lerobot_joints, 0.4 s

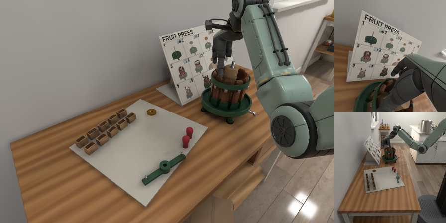R joints 33 25 99 -5 -87 7, 617 -343 214, 1 -1 -100, 76 -65 2, 66, tips 20 -3 150, 20 110 150, 8 52 90, -13 49 80. Torso joints 696. Base. Camera 231 245 518, 60 -51 -61, -66 -75 -1
{"j1.pos": 32.8, "j2.pos": 25.2, "j3.pos": 99.5, "j4.pos": -4.8, "j5.pos": -87.1, "j6.pos": 6.7, "grip.pos": 57, "thumb_x.pos": 19.5, "thumb_y.pos": -3.5, "thumb_z.pos": 149.6, "index_x.pos": 19.7, "index_y.pos": 110.2, "index_z.pos": 149.9, "middle_x.pos": 7.9, "middle_y.pos": 52.3, "middle_z.pos": 89.6, "ring_x.pos": -13.1, "ring_y.pos": 48.6, "ring_z.pos": 79.9, "t1.pos": 696.1, "forward.pos": 0.0, "left.pos": 0.0, "turn_left.pos": 0.0}

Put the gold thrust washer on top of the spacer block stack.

{"j1.pos": 23.9, "j2.pos": 22.7, "j3.pos": 92.2, "j4.pos": -9.6, "j5.pos": -77.9, "j6.pos": 13.9, "grip.pos": 42, "thumb_x.pos": 19.8, "thumb_y.pos": 7.6, "thumb_z.pos": 148.5, "index_x.pos": 20.8, "index_y.pos": 92.6, "index_z.pos": 135.3, "middle_x.pos": 8.0, "middle_y.pos": 52.3, "middle_z.pos": 89.5, "ring_x.pos": -13.1, "ring_y.pos": 48.6, "ring_z.pos": 79.8, "t1.pos": 696.1, "forward.pos": -0.1, "left.pos": 0.0, "turn_left.pos": 0.0}
